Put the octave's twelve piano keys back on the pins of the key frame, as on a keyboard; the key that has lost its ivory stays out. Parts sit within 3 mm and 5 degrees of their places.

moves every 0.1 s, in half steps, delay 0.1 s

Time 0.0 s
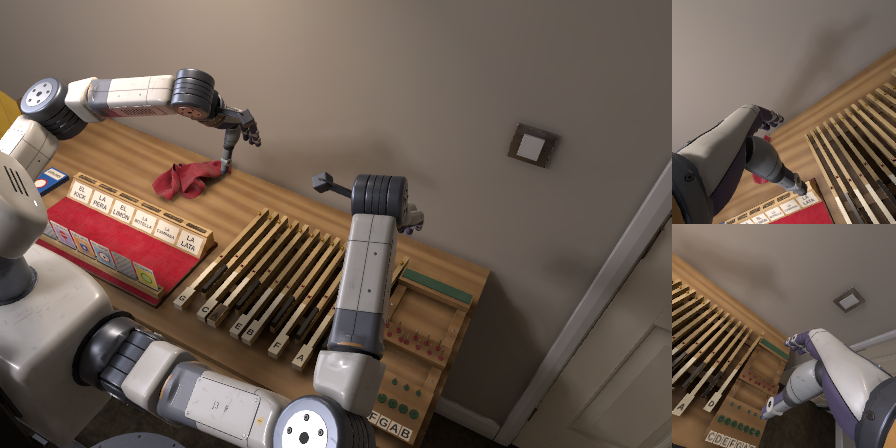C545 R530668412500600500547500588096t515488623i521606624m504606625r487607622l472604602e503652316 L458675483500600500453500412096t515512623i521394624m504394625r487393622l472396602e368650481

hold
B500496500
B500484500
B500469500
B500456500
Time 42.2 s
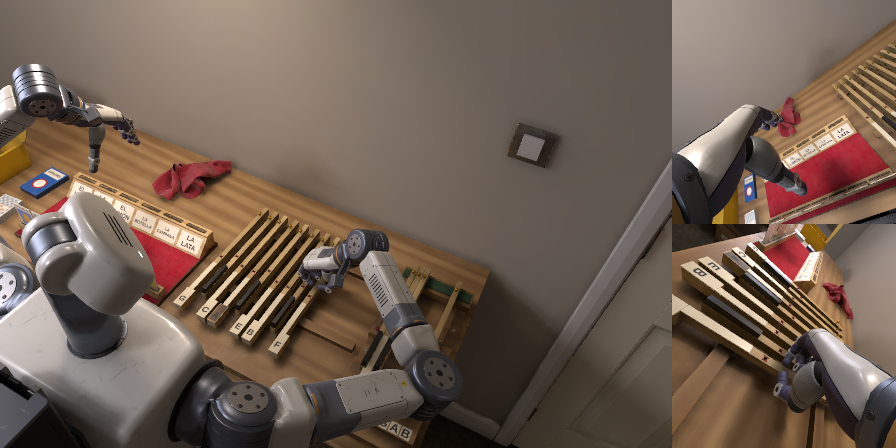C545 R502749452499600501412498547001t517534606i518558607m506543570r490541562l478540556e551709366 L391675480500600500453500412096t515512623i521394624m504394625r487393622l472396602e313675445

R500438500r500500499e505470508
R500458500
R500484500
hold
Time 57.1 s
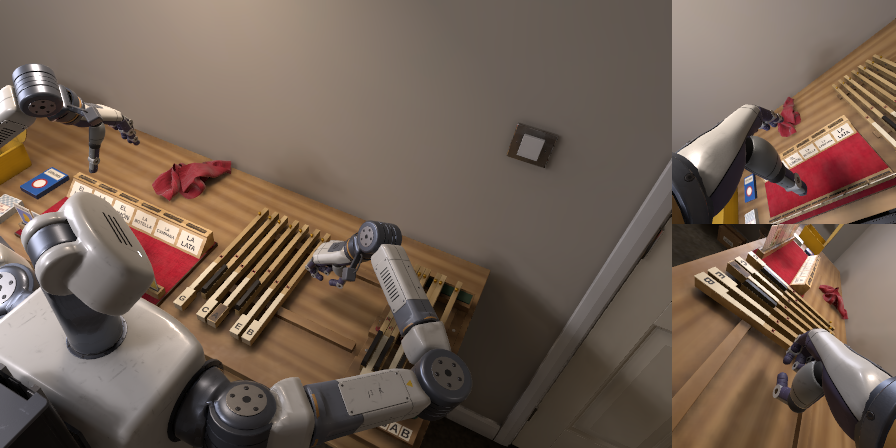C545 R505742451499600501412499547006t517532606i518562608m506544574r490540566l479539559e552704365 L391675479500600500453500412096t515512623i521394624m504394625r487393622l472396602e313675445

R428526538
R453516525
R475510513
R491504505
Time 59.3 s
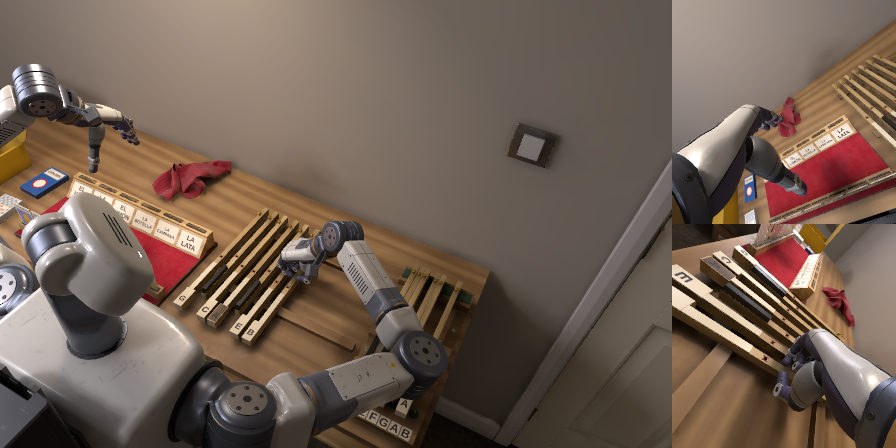C545 R489750459498600501412498547001t517534606i518558608m507544573r490540565l479539559e546709376 L391675479500600500453500412096t515512623i521394624m504394625r487393622l472396602e313675445

R500496500m500500497l500500497
R500484500r500501498l500501498
R500464500m500500498r500501498
R500446500
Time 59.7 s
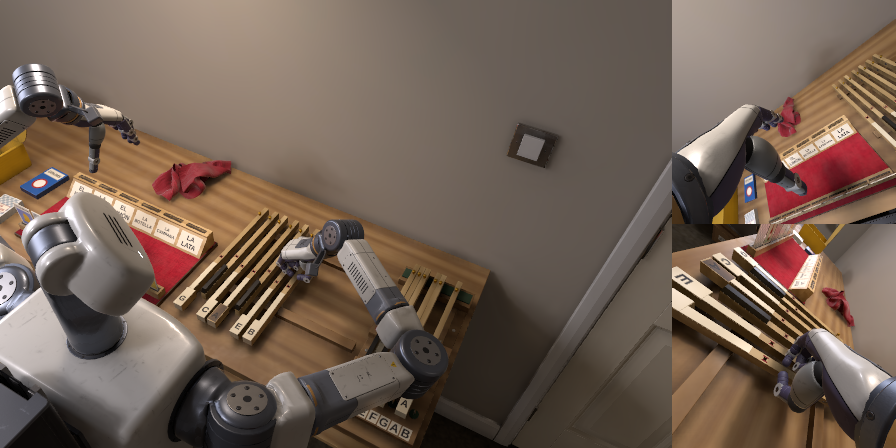C545 R489749459498600501412498547001t517534606i518558608m507544570r490541562l478540556e546708376 L391675480500600500453500412096t515512623i521394624m504394625r487393622l472396602e313675445

R500438500
R500448500
R500472500
hold
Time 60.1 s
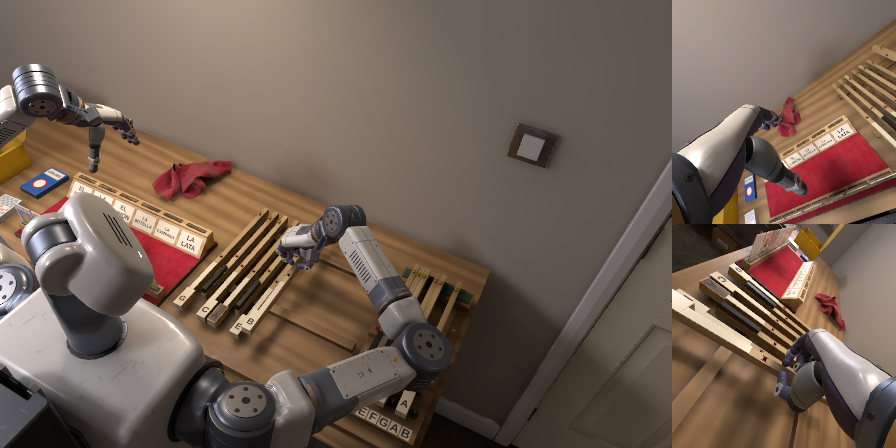C545 R489738459498600501412498547001t517534606i518557608m507544569r490541561l478540556e547704377 L391675479500600500453500412096t515512623i521394624m504394625r487393622l472396602e313675445

hold
R515496492
R534490482e517490472
R563482467e527486453
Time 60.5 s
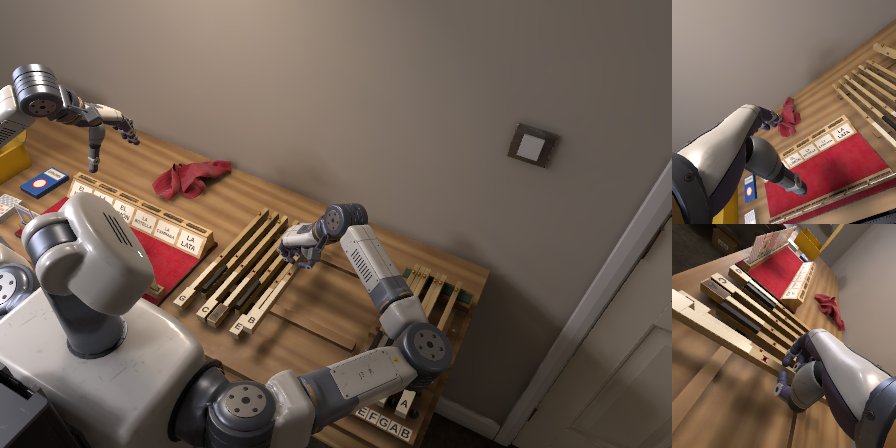C545 R491737458498600501412498547001t517534606i518557608m507544569r490541561l478540556e547703377 L391675480500600500453500412096t515512623i521394624m504394625r487393622l472396602e313675445

R583478455e532484440
R597482447e532490428
R602488444e530490424
R604494442e526490423
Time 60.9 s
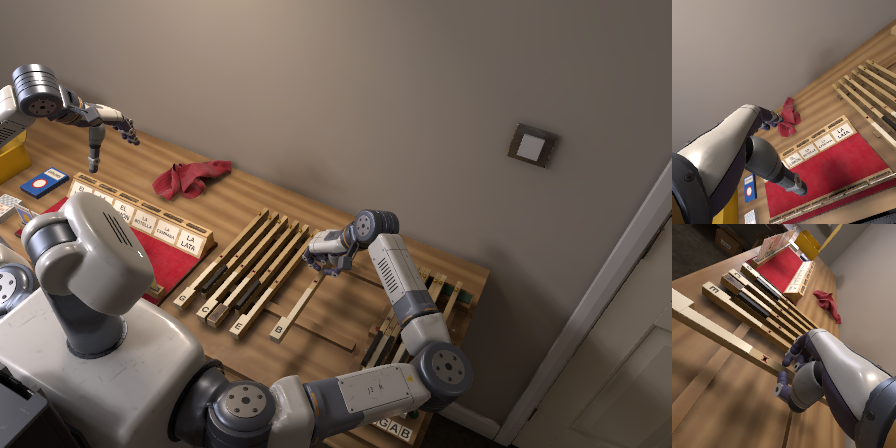C545 R508734449498600502412498547001t517534606i518557608m507544569r490541561l478540556e553701365 L391675479500600500453500412096t515512623i521394624m504394625r487393622l472396602e313675445

R606498442
R606500442
R606500444498502498500
R606500444
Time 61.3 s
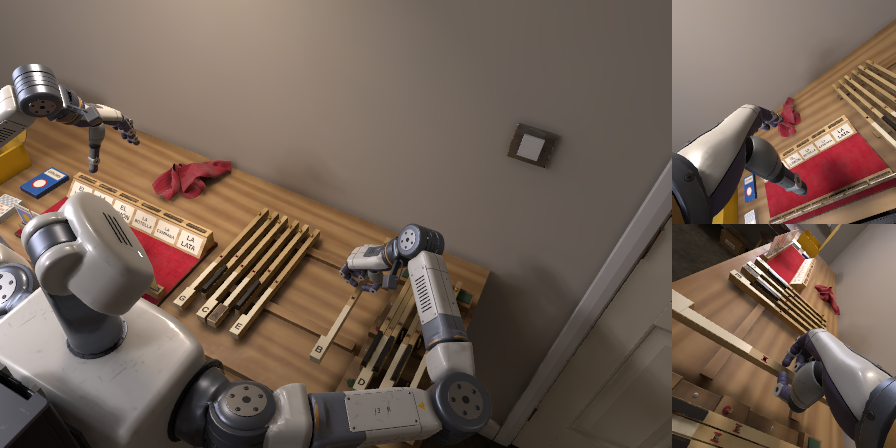C545 R529733438498600502412498547001t517534606i518557608m507544569r490541561l478540556e557699351 L391675479500600500453500412096t515512623i521394624m504394625r487393622l472396602e313675445

R604500444
R604500442e505488453
R604500444e504484461
R606500444
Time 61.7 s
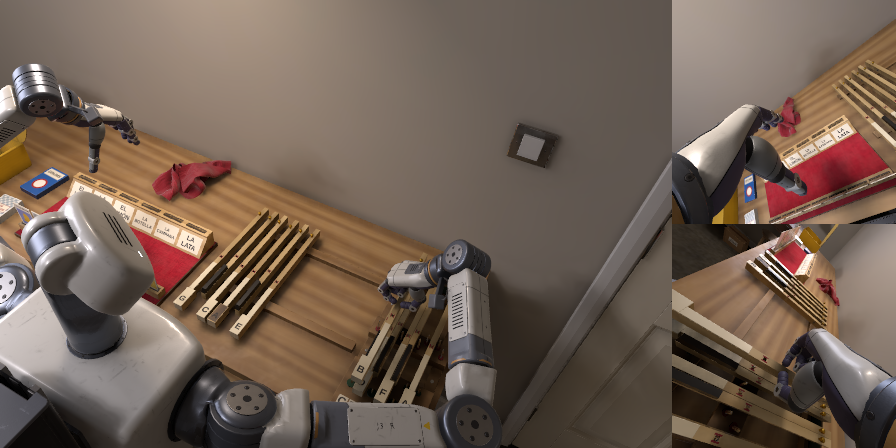C545 R550733426499600501412498548001t517534606i518557608m507544569r490541561l478540556e559698340 L391675479500600500453500412096t515512623i521394624m504394625r487393622l472396602e313675445

R602500444500500500500
R593504449
R578508457
R551512472
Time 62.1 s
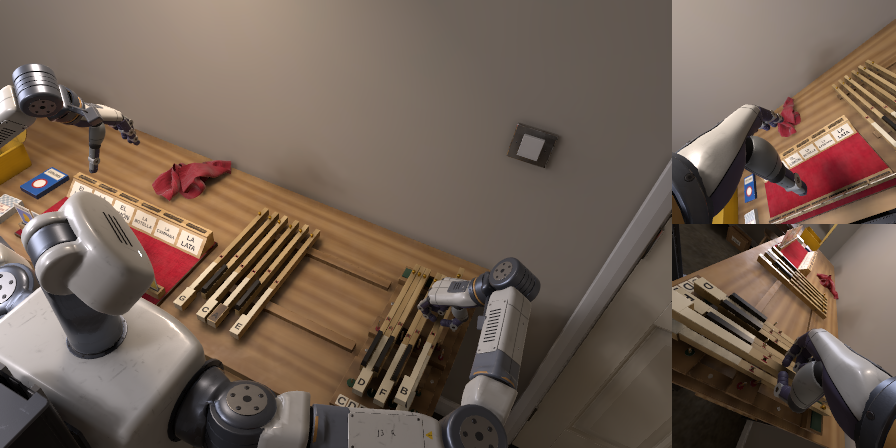C545 R570734416498600501412498548001t517534606i518557608m507544569r490541561l478540556e559696335 L391675479500600500453500412096t515512623i521394624m504394625r487393622l472396602e313675445

R527512487
R508508497
hold
R500500500
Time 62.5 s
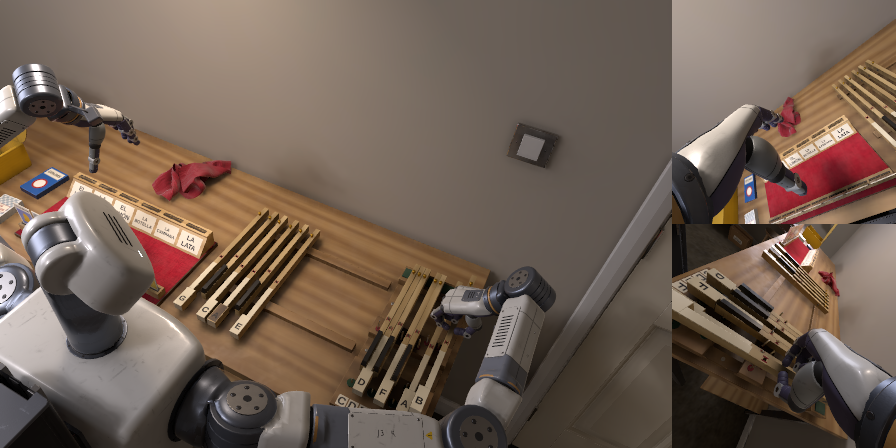C545 R575736413499600501412498548001t517534606i518557608m507544569r490541561l478540556e559696335 L391675480500600500453500412096t515512623i521394624m504394625r487393622l472396602e313675445

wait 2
R500506500502500498500
R500512498504500498500
R500518498
R500520500
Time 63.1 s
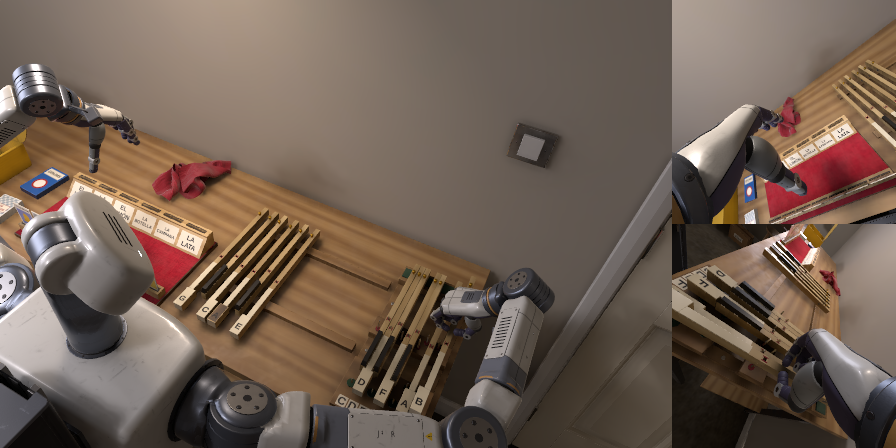C545 R575737413500600502412499548001t517534606i518557608m507544569r490541561l478540556e559696334 L391675480500600500453500412096t515512623i521394624m504394625r487393622l472396602e313675445

R500524502
R500526502
R500522500
R500516500
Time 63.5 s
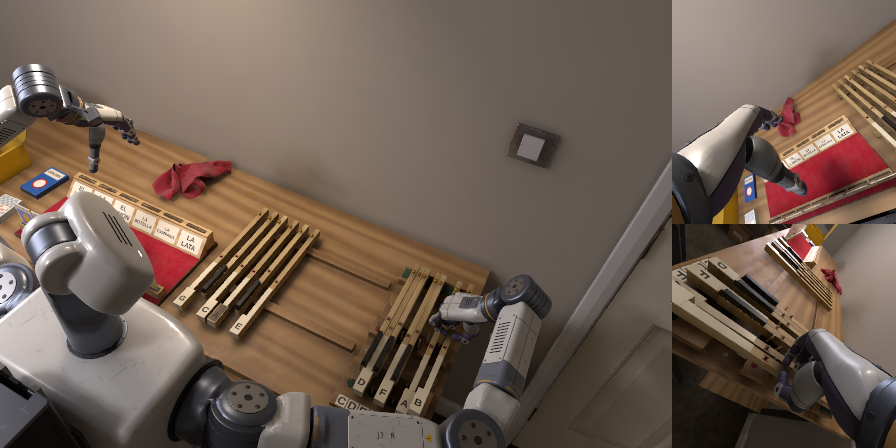C545 R575742413500600503412499548001t517534606i518557608m507544569r490541561l478540556e559698334 L391675480500600500453500412096t515512623i521394624m504394625r487393622l472396602e313675445

R500512500498500500500
R500508500
R500504500498500500500
hold
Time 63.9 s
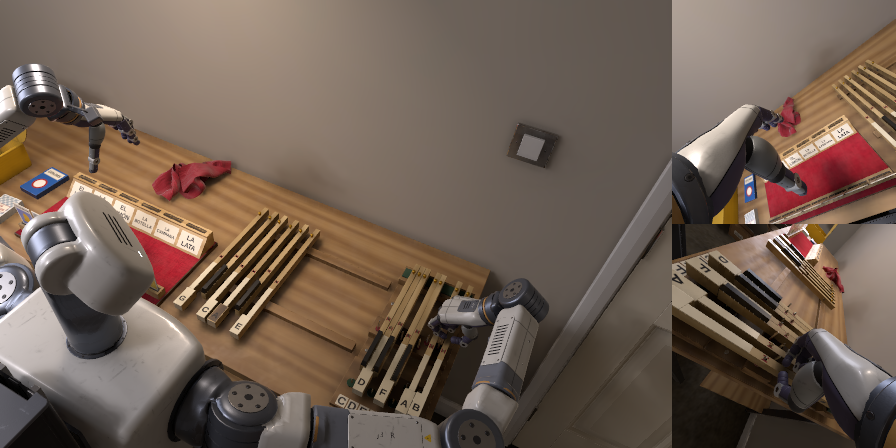C545 R575744413500600502412499548001t517534606i518558608m507544569r490541561l478540556e559699334 L391675479500600500453500412096t515512623i521394624m504394625r487393622l472396602e313675445

hold
hold
Rt500501500i500499500
Rt500499500i500501500
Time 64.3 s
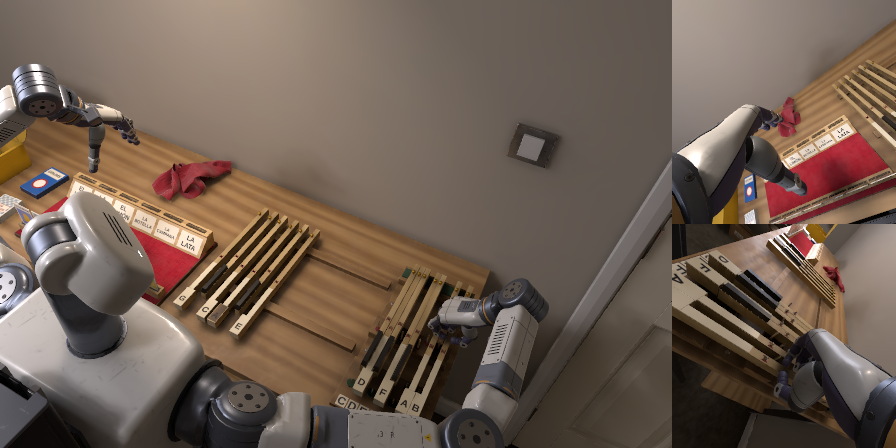C545 R575745413500600501412499548001t517534606i518558608m507544569r490541561l478540556e559699335 L391675479500600500453500412096t515512623i521394624m504394625r487393622l472396602e313675445

Rt500497501i500503500
Rt500497500
Rt500499500i499503500m500500502r500500502l500500501
Rm500500504l501499503
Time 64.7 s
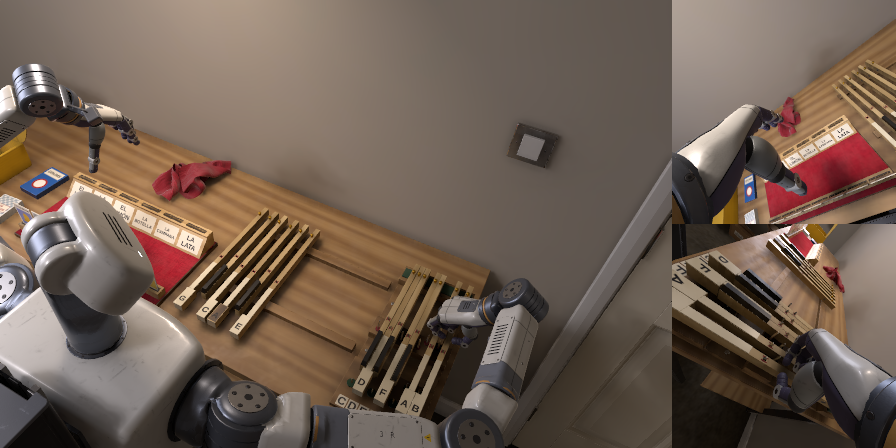C545 R575744413500600501412499548005t517532607i518560608m507544569r490541561l478540556e559699335 L391675479500600500453500412096t515512623i521394624m504394625r487393622l472396602e313675445

R496492502i500501500m500500502r500500502
R489486505m500500502r500500502e502492500
R466482518m500500502r500500502l500500501e502492500
R439486533l500500501e500496500
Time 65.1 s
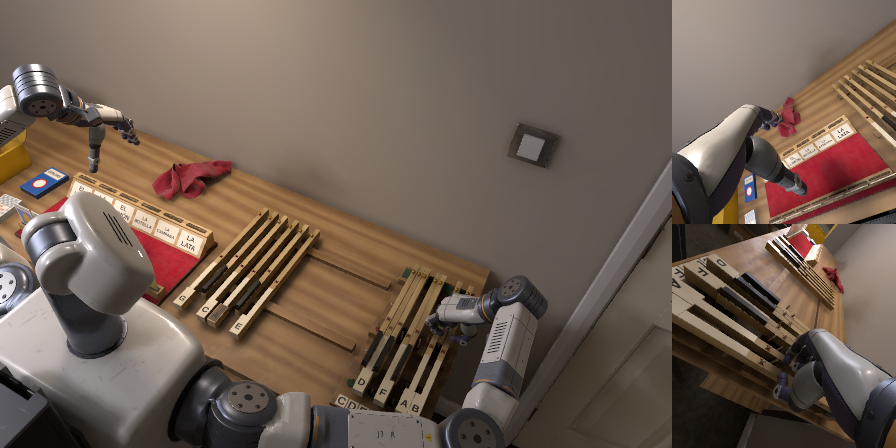C545 R574743414500600501412499548005t517532607i518562608m507544572r490541564l479539559e559698335 L391675479500600500453500412096t515512623i521394624m504394625r487393622l472396602e313675445

R413490548e501500510
R399496553500500502500
R394500556r500499501
R394502558
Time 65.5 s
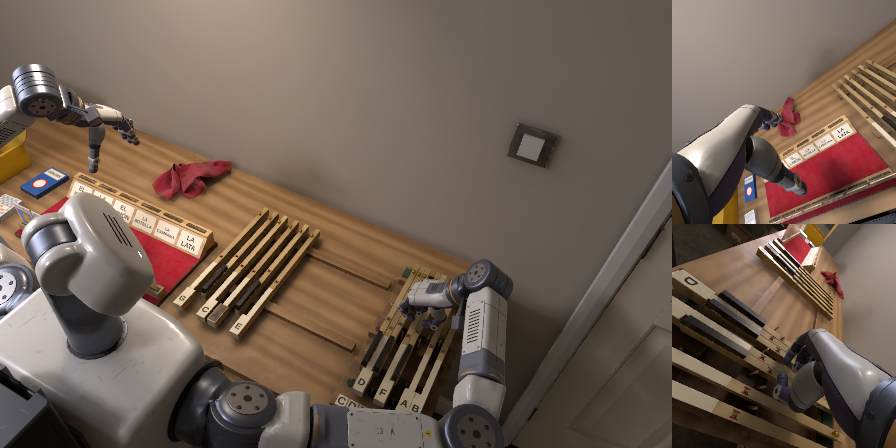C545 R556741423499600501412499548005t517532607i518562608m507544574r490541565l479539559e559698336 L391675479500600500453500412096t515512623i521394624m504394625r487393622l472396602e313675445

R396500558
R396500558
R396500556e494504553
R396500556500498502500
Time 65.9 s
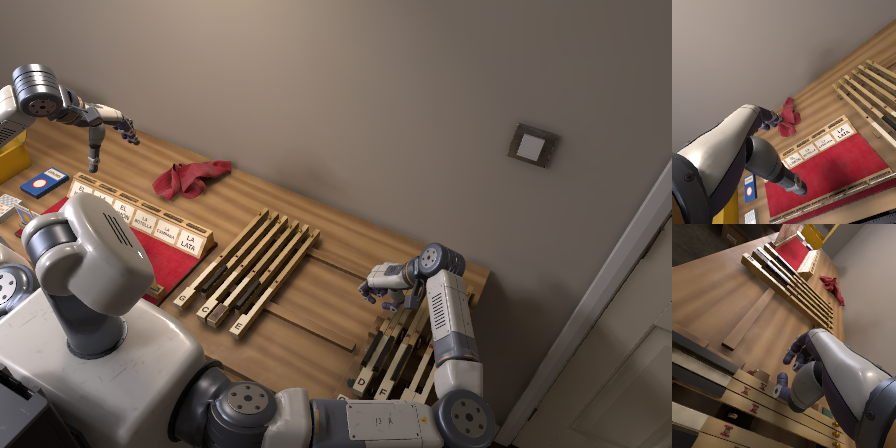C545 R535741435499600501412499548005t517532607i518562608m507544574r490540566l479539559e558701344 L391675479500600500453500412096t515512623i521394624m504394625r487393622l472396602e313675445

R394500556
R394500556
R396500558
R396502558
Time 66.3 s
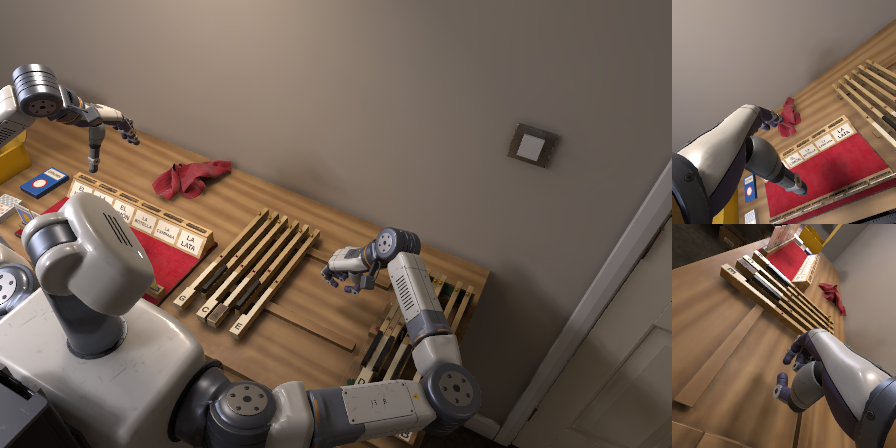C545 R514741446498600501412498547005t517532607i518562608m507544574r490540566l479539559e555703356 L391675479500600500453500412096t515512623i521394624m504394625r487393622l472396602e313675445

R396510556e470508574
R397520554e466506574
R405526553
R417528545
